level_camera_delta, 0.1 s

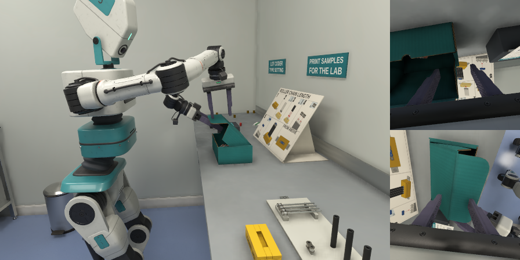R 106 198 1055, 10 96 27, -99 11 -3, 66. L 104 275 1144, 85 52 3, -3 0 100, 75. Base. Camera 389, -1 24 97, 100 4 0

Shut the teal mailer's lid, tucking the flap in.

R500500500 L498499500500500500500 B500500500
